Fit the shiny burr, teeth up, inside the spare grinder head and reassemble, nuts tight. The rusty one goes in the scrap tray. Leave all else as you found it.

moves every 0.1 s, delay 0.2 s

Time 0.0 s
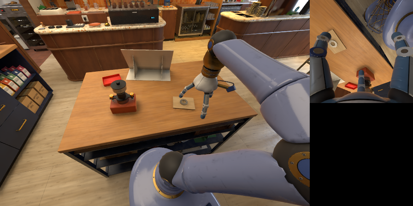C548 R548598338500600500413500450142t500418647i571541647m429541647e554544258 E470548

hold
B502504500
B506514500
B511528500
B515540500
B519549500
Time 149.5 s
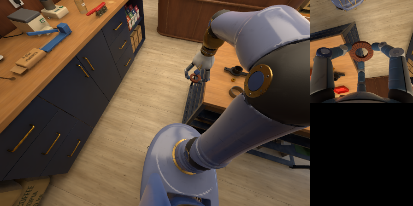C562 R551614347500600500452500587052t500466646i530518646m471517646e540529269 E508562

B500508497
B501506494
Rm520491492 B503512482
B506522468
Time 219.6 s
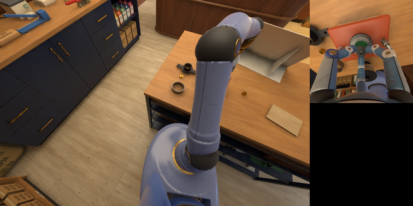C562 R592627365500600500538500408025t500478647i518510647m484509646e536546309 E508562

R500499500500443500500
R500500500500444500500
R500500500500443500500i500501500m499501501
R500500500500443500500
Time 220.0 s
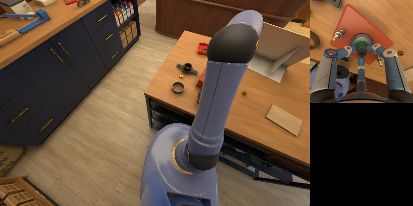C562 R592627365500600500597500477029t500476647i520510647m481511646e542543305 E508562

R500499500500443500500
R500499500500442500500
R500500500500443500500m499500500
R500500500500443500500e507499496
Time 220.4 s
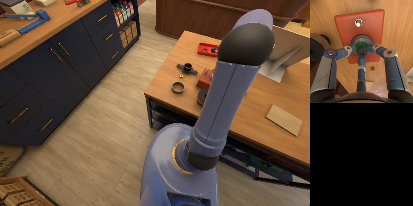C562 R592627365500600500582500557030t500476647i520511647m480511647e547541302 E508562

R500500500500443500500
R500500500500443500500
R501499500500444500500
R500499500500443500500
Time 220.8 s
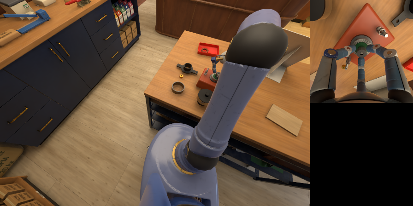C562 R592627365501600500511500599031t500476647i520511647m480511647e550540300 E508562

R499500500500443500500
R500500500500443500500
R501500500500443500500
R500500500500443500500
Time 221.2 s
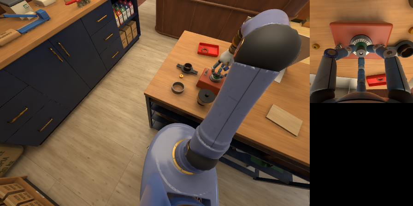C562 R592627365500600500441500581031t500476647i520511647m480511647e553540298 E508562

R500499500500443500500
R500499500500443500500
R500500500501443500500e504499498
R500500500501447500500
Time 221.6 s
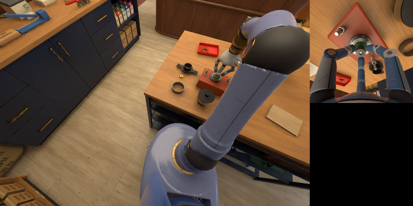C562 R592627365500600500400500498031t500476647i520511647m479511647e558540296 E508562

R499500500500467500500
R500500500500488500500
hold
hold
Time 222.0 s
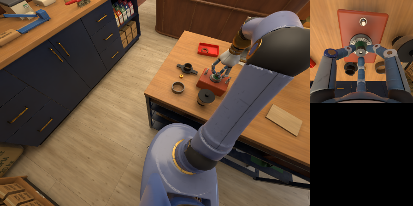C562 R592627365500600500418500443031t500476647i520511647m479511647e559540296 E508562

R500500500500502500500t500504500i498499500m503499500
R500500500500503500500t500506500i496498500m505498500
R500500500500504500500t500506500
R500500500500505500500t500501500i496498500m505497500
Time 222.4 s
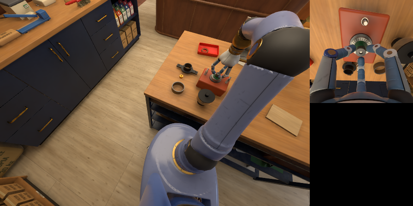C562 R592627365500600500419500442028t500478647i519511647m481511647e559540296 E508562

R499500500500507500500t500503498i499499499m502499499
R499500500500512500500t500511495i490494494m511494494
R500500500500528500500t500519491i480489488m519489488
R500500499500545500500t500523488i474486483m524485483
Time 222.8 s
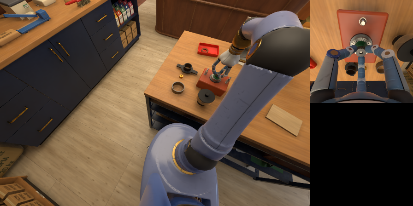C562 R592627365500600500413500450022t500480647i517509647m485509647e558540296 E508562

R500499499499552500500
R499499499499553501500
R499499500500554500500i477486484
R499499499500554500500
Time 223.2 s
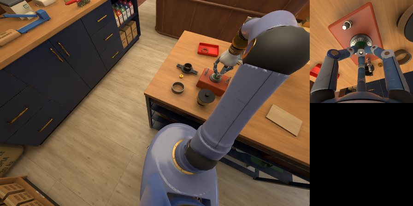C562 R592627365500600500400500502018t500482646i514508645m486508646e556540297 E508562

R499499499500554500500
R500499499500553501500
R500499499500553501500
R499499499499553500500
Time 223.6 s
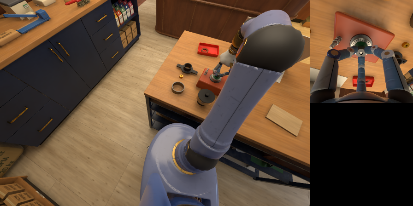C562 R592627365501600501440500580018t500482646i514509645m486508646e553540298 E508562

R499499499499553500500
R499499499500553500500
R499499499500554500500
R499499499500554501500e489502506
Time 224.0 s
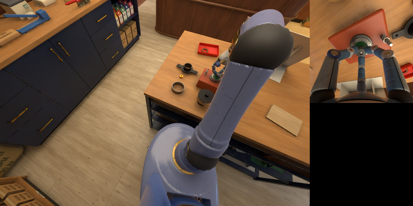C562 R593627365500600500513500599018t500483646i514509645m486509646e550541300 E508562

R499499499500554501500
R499499499500553500500
R499499499500554500500
R499499499500552500500
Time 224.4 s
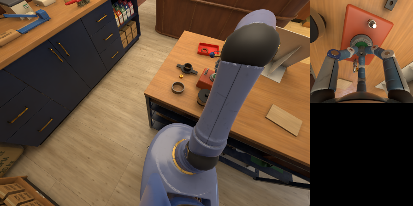C562 R593628365500600500580500560018t500483646i515509646m486509646e545542303 E508562

R499499499500543500500m522483484
R499499500500533500500
R499499500500528500500i474488484m520481484
R499499500500527500500i473489484
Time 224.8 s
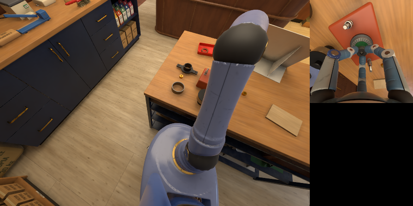C562 R593628365500600500600500501018t500483646i517507646m488511645e543542304 E508562

R500499500500527500500
R500499500500526500500i472491483m518480485
R500499500500520500500
R500500500500492500500i469493482m516477485
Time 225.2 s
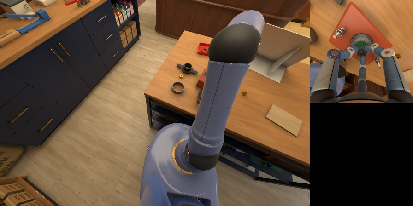C562 R592628365500600500590500457019t500483646i518505646m490512645e540543306 E508562

Ri470494483m515475485
hold
Rt501521489i471494484m517476484
hold
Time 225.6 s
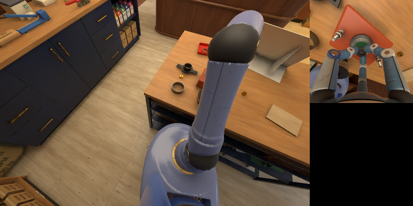C562 R592628365500600501591500459018t500483646i516506645m488512646e541543306 E508562

R500500500t501520489m517475483
hold
hold
Rt501521489i472494484m518474483
hold
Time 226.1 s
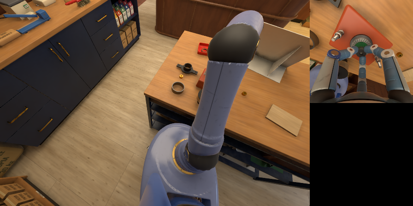C562 R593628365500600500591500460018t500483646i515508645m487511646e541544306 E508562

hold
Rt501521489i472494484m517473483
hold
R500500500500500500500t501516492i480492489m516480487
R499500499500498500500t500506498i492498497m505493497
R499500498500494500500t500499500i501500500m500501500
R499500498500487500500t500499500m499501500
R499500498500479500500t500498500i500501500m498500500
R500500499500470500500t500498500i500501500m497500500
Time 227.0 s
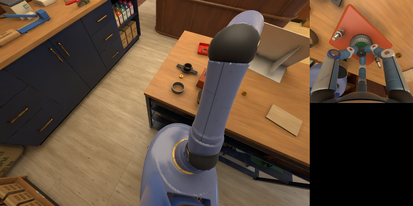C562 R593628365500600500594500466022t500481647i517508646m486513646e542543305 E508562

R500500499500464500500t500497499i501502499m497501500
R500500499500461500500
R500499500500463500500i501500499
R500499500500477500500i501499499
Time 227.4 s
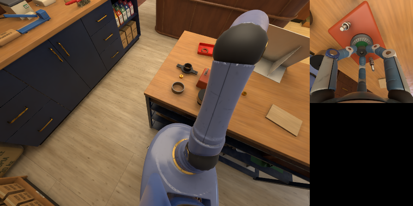C562 R592628365500600500600500504026t500479647i518510646m484513646e544542304 E508562

hold
R500500500i499500500m499500500
hold
Rt500501501i500501502m500496501
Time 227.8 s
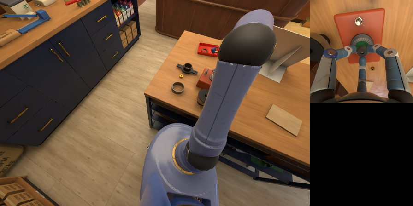C562 R593627365500600500592500539028t500478646i520510645m483513646e546541303 E508562

Rt500503500i498499501m502495500
Rt500504501i497499501
Rt500505500i495498500m504497500
Rt500504500i499500500m504498500
Rt500502499i496498498m503498499
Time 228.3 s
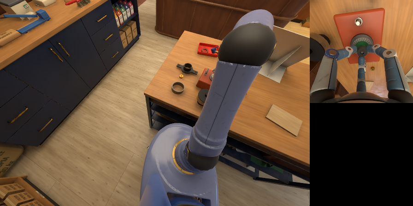C562 R593627365500600500592500538024t500481647i518510647m484509646e546542303 E508562

Rt500509496i486492493m512493493
Rt500514492i479488488m519489488
Ri480489489m518490489
hold
Rt500512494i481490489
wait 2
R500499500500504500500
R501499500500508500500
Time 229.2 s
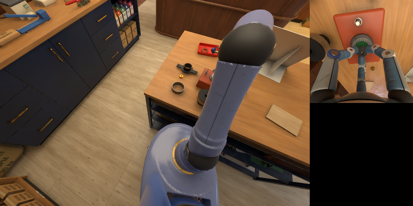C562 R593628365500600500592500538019t500484646i517509646m486508646e546542303 E508562

R501499500500513500500
R501499500500518500500t500514492i478490487m519488487
R500499500500524500500t500517491i475489485m521486485
R500499500500529500500t500519490i472490483m522485484
